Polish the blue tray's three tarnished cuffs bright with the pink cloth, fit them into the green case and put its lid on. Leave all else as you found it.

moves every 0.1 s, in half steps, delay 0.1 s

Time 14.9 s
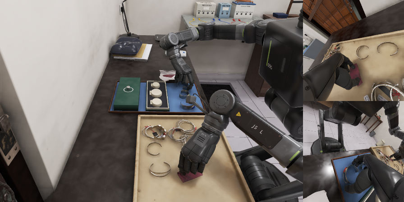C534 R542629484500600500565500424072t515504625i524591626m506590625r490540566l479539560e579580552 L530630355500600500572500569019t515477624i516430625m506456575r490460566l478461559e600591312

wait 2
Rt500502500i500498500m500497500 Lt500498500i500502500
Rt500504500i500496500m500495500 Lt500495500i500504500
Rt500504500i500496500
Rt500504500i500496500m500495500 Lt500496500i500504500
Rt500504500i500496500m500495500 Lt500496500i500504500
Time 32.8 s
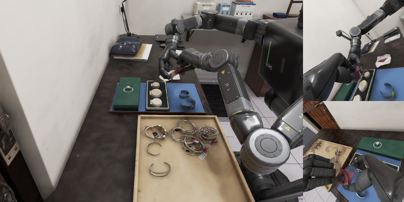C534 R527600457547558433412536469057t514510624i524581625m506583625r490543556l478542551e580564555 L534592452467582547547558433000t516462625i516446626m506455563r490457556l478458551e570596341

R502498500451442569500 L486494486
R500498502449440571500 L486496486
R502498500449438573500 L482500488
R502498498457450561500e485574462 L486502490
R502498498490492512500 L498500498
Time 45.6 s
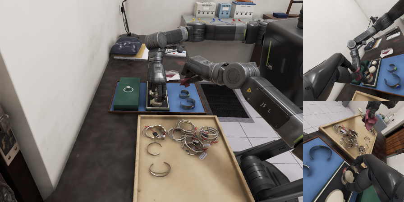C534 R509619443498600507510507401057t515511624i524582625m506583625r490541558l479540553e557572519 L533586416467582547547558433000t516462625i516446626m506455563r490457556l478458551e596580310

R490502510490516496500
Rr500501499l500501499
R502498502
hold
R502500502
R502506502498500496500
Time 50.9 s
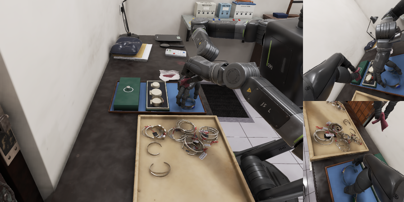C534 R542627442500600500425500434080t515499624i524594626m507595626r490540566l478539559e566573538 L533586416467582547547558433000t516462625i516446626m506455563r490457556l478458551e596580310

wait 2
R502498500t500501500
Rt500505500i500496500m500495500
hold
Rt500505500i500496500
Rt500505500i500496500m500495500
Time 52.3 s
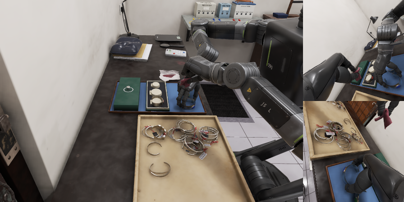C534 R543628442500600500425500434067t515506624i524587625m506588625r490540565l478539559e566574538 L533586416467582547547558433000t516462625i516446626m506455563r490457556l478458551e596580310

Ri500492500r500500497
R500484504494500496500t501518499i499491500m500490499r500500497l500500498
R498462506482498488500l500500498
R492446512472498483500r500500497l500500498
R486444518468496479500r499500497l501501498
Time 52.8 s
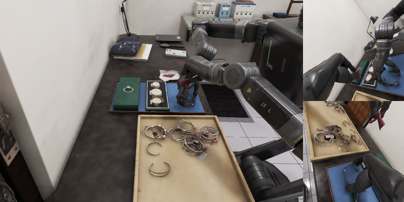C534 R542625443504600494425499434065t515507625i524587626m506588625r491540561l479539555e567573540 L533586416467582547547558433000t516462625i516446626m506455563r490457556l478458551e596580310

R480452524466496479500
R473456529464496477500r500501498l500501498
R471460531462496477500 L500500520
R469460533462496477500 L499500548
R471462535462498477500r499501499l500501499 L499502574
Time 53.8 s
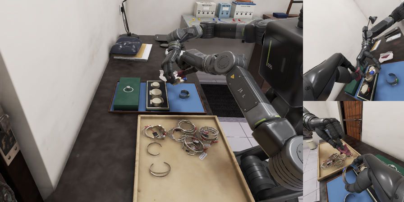C534 R531605454539572443427488433065t515507625i524587626m506588625r490542557l478542552e582578555 L532587437467582547547557433000t516462625i516446626m506455563r490457556l478458551e580588325

R478470520470496481500e498524492 L501502564
R490484510 L501500534
hold
hold
hold
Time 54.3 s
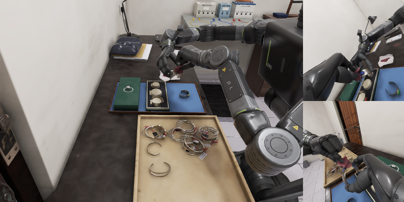C534 R527600457547557433426484434065t515507625i524587626m506588625r490542556l478542551e582583554 L532588447467582547547557433000t516462625i516446626m506455563r490457556l478458551e572592336

hold
hold
R502498498
R502498496
L502498498
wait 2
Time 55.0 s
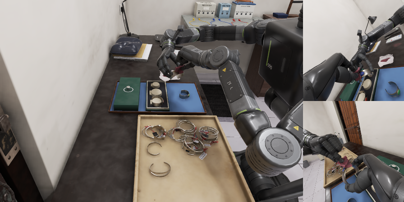C534 R527600457547558433426484434065t515507625i524587626m506588625r490542556l478542551e582583554 L532588447467582547547558433000t516462625i516446626m506455563r490457556l478458551e572592336

R502498500518522474500 L506510512
R502498498537544447500 L510520524
R502494500549560431500t500518499i500491500r500501499l500500499 L515524532
R502496498551562429500 L514518526
R500496500529536461500 L508510512
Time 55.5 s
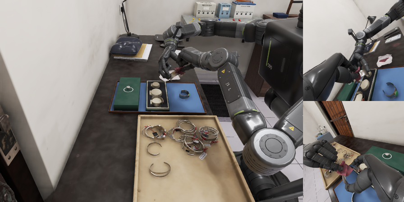C534 R527600457548557434414516452065t515507625i524587626m506588625r490542556l478542551e582573556 L533591451467582547547557433000t516462625i516446626m506455563r490457556l478458551e571595339

R500498498494492510500 L496502498
R502498498463454553500 L486498488
R502498500449440569500 L482496484
R502496500447438573500e506592484 L480496484e502484484
R504496498445436575500 L476500482
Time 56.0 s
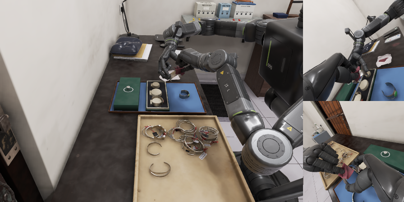C534 R527600457548558434416507446064t514508625i524587626m506589626r490543556l478542550e582576555 L532592451468582548547558433000t516462625i516446626m506455563r490457556l478458551e571596339

R504496496455448561500t503517499m500489499 L482504488
R502498496490490512500 L498500496
R502496498527534462500t502518499m500490499 L514496506
R504494500549560433500 L524494514
R504496500553564427500e500394526 L526498516
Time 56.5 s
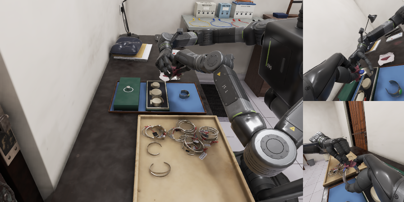C534 R527600457548558434432476430064t515507625i524585626m506588626r490543556l478542550e582586552 L529592449467582547547557433000t516462625i516446626m506455563r490457556l478458551e571594338

R502496498551562429500 L522502516
R498496498549560431500 L518502514
R500496498521528470500 L508502506
R500496498486486518500 L498498494
R502498500459450557500 L488496486
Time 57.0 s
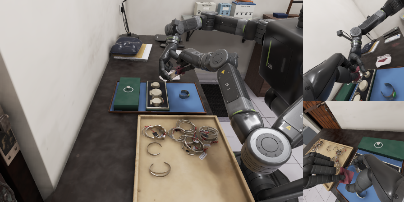C534 R527600457548557433412537470064t513507625i524585626m506588626r490543556l478542550e580566555 L534592452467582547547558433000t515462625i516446626m506455563r490457556l478458551e571596341

R502498502451440571500 L482496484
R502498500449438575500 L480498486
R504498498445434577500e489596460 L478502486
R502498496461454555500 L486502490
R502498498498500500500 L502498498
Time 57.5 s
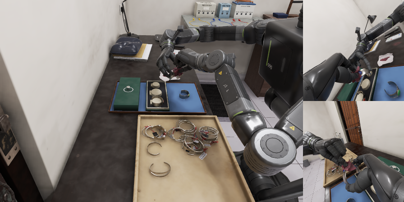C534 R527600457547558434433475430064t513508625i524586626m506588626r490543556l478542550e582586552 L530592450467582547547557433000t516462625i516446626m506455563r490457556l478458551e572594338

R504496498533542451500 L516494506
R506494500551562429500 L524494514
R504496500551564427500 L524498516
R500496498551562427500e484396502 L520502516
R498496498545556437500 L516504512
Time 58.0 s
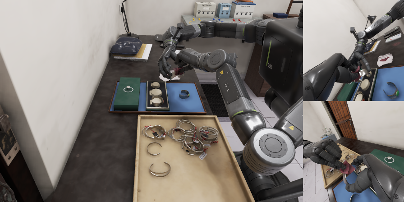C534 R528600457548557434416508446064t513508625i524585626m506588626r490543556l478542550e582575556 L532592451467582547547558433000t515462625i516446626m506455563r490457556l478458551e571595339

R500496498516518482500 L506500502
R502498498481476530500 L496498492
R502498500457446561500 L486496486
R500498502451440571500 L482496486
R502498500447436573500 L480498484
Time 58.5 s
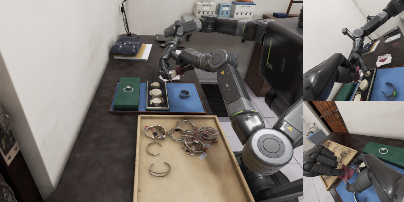C534 R527600457548558434414516451064t514508625i525586626m506588626r490543556l478542550e582572556 L533592451467582547547558433000t516462625i516446626m506455563r490457556l478458551e571595340

R504498498445434577500 L478502486
R502496498467464543500 L488502492
R502498498506510490500e502484510 L504498500
R504496498539548445500 L520494508
R504494500551562429500 L526494514
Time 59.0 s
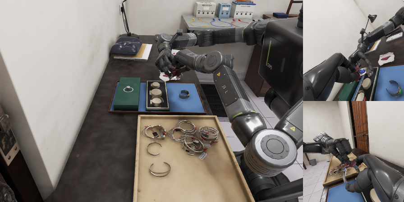C534 R527600457548557433438469428064t514508625i524586626m506588626r490543556l478542550e581587551 L529592449467582547547557433000t516462625i516446626m506455563r490457556l478458551e572594338

R502494498551564427500 L524498516
R500496498551564427500 L520502516
R500498498541550443500 L514504512
R500498500510510490500 L504498500
R502498498475468536500e510542506 L492496490
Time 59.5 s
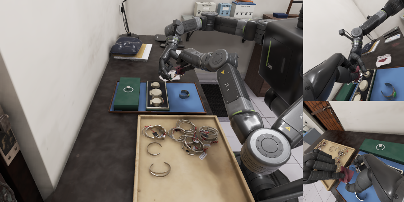C534 R527600457548557433412535467064t513508625i525585626m506588626r490543556l478542550e580566555 L534592452467582547547558433000t515462625i516446626m506455563r490457556l478458551e571596341

R502498500453444565500 L484496486
R500498500449438573500 L482496486
R502498500447438575500 L480500484
R504496496447438573500 L478502486e504488488
R504498498475472534500 L490502492
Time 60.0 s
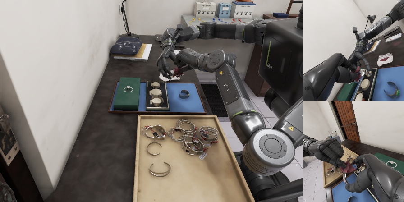C534 R527600457548558434427485434064t514508625i524586626m505588626r490543556l478542550e582582554 L531592450467582547547557433000t516462625i516446626m506455563r490457556l478458551e571595338

R502498498514518482500 L508496502
R504496500527536460500 L516496506
R504494500518524474500 L514494504
hold
hold
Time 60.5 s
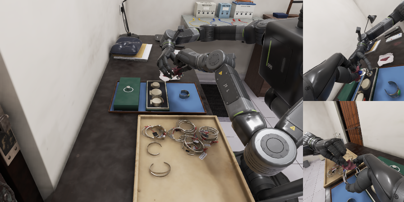C534 R528600457547557433426484434064t513508625i525585626m506588626r490543556l478542550e582582554 L531592450467582547547558433000t515462625i516446626m506455563r490457556l478458551e571594338

L500500500
hold
hold
L506484486
R504500496502500502500 L509470468
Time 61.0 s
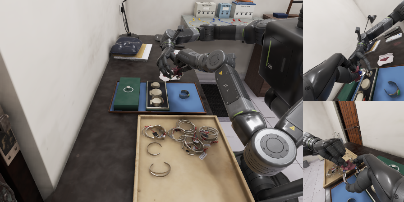C534 R527600457547558433426484434064t513508625i525585626m506588626r490543556l478542550e582582554 L531592450467582547547557433000t515462625i516446626m506455563r490457556l478458551e571594338

R512508488514500508500 L509466438
R522516478526500518500e494466504 L506478416
R529520471536500523500 L504488398
R531524471538502525500 L504492392500500500500
R531526471538502525500 L504496388
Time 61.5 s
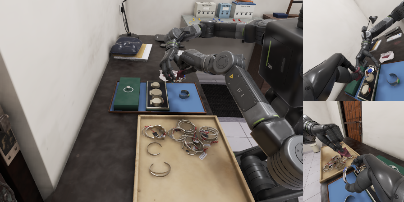C534 R531604454540573444428488432064t514508625i525585626m506588626r490543556l478542550e581577555 L532587433467582547547558433000t515462625i516446626m506455563r490457556l478458551e580588325

R529526471536502525500 L502496396
R529526469538500525500 L501496428
R531526469538500525500 L501496468
R531526469538500525500t500518498
R529528471536502525500 L500500502
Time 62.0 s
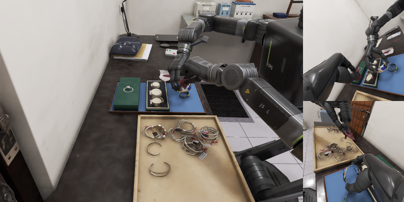C534 R537611448523593470429494430064t514508625i525586626m506588626r490543556l478542550e577567552 L532586416467582547547558433000t515462625i516446626m506455563r490457556l478458551e596580311

R529532471536502525500
R528536473534502523500e457484447
R526548478530500519500e459496445
R520556482524500518500
R514552490514500510500
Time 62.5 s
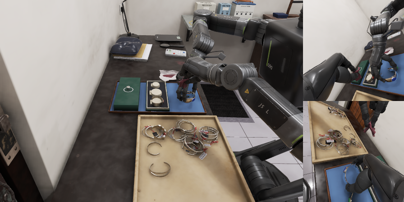C534 R542621442505600496429501430064t513508624i525585626m506588626r490543556l478542550e568563541 L532586416467582547547558433000t515462625i516446626m506455563r490457556l478458551e596580311

R506534496
R504520502
R502510502500500502500
R502504500
L502498500
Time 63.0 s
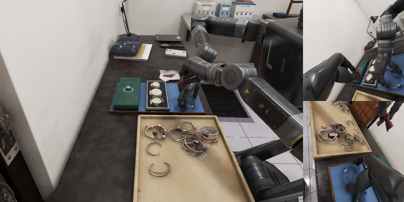C534 R543628442501600500429501430064t513508624i525585626m506588626r490543556l478542550e565567537 L532586416467582547547558433000t515462625i516446626m506455563r490457556l478458551e596580311

hold
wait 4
R502498504 L502498504
hold
hold
hold
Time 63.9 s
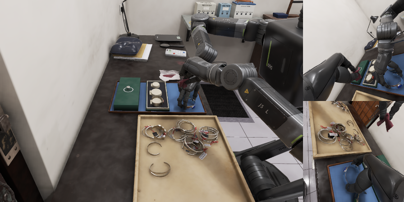C534 R543628442501600500429501430064t513507624i525586626m506588626r490543556l478542550e565567537 L532586416467582547547557433000t515462625i516446626m506455563r490457556l478458551e596580311

Rt500514499i499494500m500492499
Rt500505500i500498500m500497500
R502496502t500499500i500501500m500501500
R502492502t500499500i500502500
R502482500t500498500i500502500m500502500
R500474500500498500500
R488462500500488500500i500501500
R474458502500476500500t501499500r500499502l500499501
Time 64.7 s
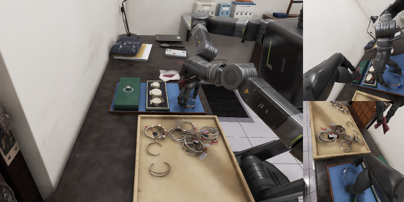C534 R543625442501600501429501429069t513505624i525588626m506591626r490543556l478542550e565566537 L532586416467582547547558433000t515462625i516446626m506455563r490457556l478458551e596580311

R452462505500464500500i499501500m500499500r500498504l500499503
R438474507500458500500r500498507l501498506
R428482507500456500500t501500500l500500504e496486492
R428486505498456502500l500500502e492498486
R430490505498456502500i500501500r500500502l500500502
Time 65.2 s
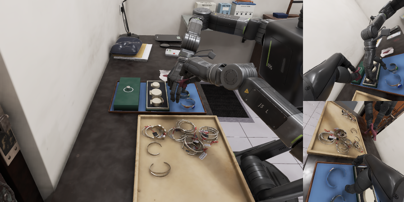C534 R530619443502600501453502412070t514504624i524589626m506590626r490541562l478540556e565560538 L532586416467582547547557433000t515462625i516446626m506455563r490457556l478458551e596580311

R436498505498456502500r500500502
R436502505500456502500r500500502
R436504505500456502500r500500502l500500502
R434504505500456502500
R440504505498458502500l501500501
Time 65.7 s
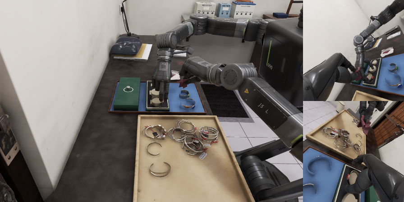C534 R514619443500600501486501401070t515504624i524590626m506590626r490541565l478540558e561565531 L532587416467582547547557433000t515462625i516446626m506455563r490457556l478458551e596580311

R460502503498470502500
Rl501499501
R498496502
hold
hold
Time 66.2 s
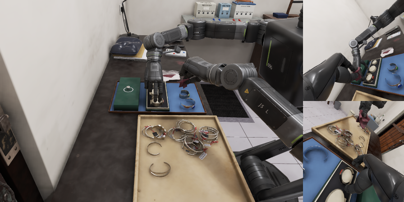C534 R507619444500600500503500400070t515504624i524590626m506590626r490541566l479539560e558570523 L532586416467582547547558433000t515462625i516446626m506455563r490457556l478458551e596580311

L502498502
R502500502
R504506504
R504514504502502498500
R502524504
R502528502e500510496
R502528502e500510500
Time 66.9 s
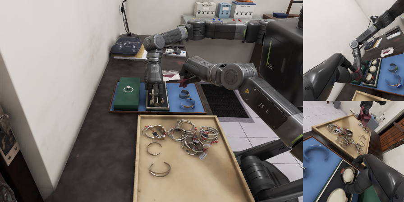C534 R507622444500600501502501400070t515504624i524590626m506590626r490541566l479539560e558571523 L532586416467582547547558433000t515462625i516446626m506455563r490457556l478458551e596580311

R502520502e500508500
Re500506500
hold
R502500502t500499500
hold
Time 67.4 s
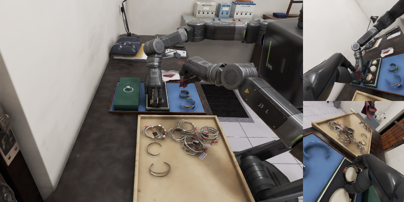C534 R507626444500600501502501400070t515505624i524590626m506590626r490541566l479539560e558572523 L532586416467582547547558433000t515462625i516446626m506455563r490457556l478458551e596580311

hold
Rt500505500i500496500m501495500
hold
Rm500495500
Rt500504500i500496500m500495500
Rt500504500i500496500m500498500
Rt500499500i500496500m500500499
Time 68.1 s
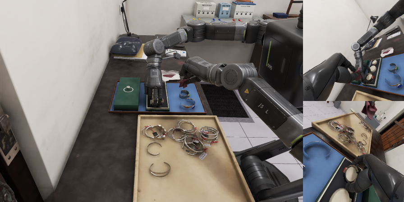C534 R507627444501600501502501400060t515509624i524585626m506584626r490541566l479539560e558572523 L532586416467582547547557433000t515462625i516446626m506455563r490457556l478458551e596581311

Rt500499500i500496500
Rt500504500i500499500m500497499
Rt501511500i499496500m500494500r500500498l500500498
Rt501518498i499493499m500491499r500500497
R502492500t501518498i499492499m500491499l501500497
R502486500t501518498i499491499m500490498r500500497l501501497
R502476500i499490499r500500497
R502470502l500500498
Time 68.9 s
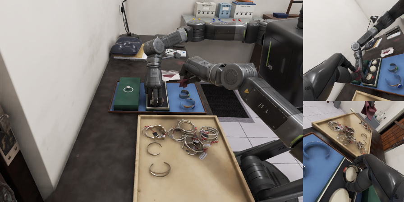C534 R507626444500600501502501400057t515512624i524583625m506583625r490540563l479539557e558572523 L532586416467582547547557433000t515462625i516446626m506455563r490457556l478458551e596580311

R502464504496506494500t500518498r500500497l500500498
R502458504490514484500
R504458508484520476500r500501497l500501498
R510462514481524472500
R516470520481524472500
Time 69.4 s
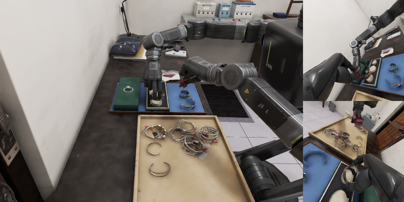C534 R508618444508600495495496400057t515511624i524583625m506583625r490541559l479540553e558570524 L532586416467582547547558433000t515462625i516446626m506455563r490457556l478458551e596580311

R522474522481526472500i499491500r499501498l500501498e519504538
R524476522481524472500
R526476522481524472500
R526478522481524470500 L502500514
R526478522481526470500 L503500538
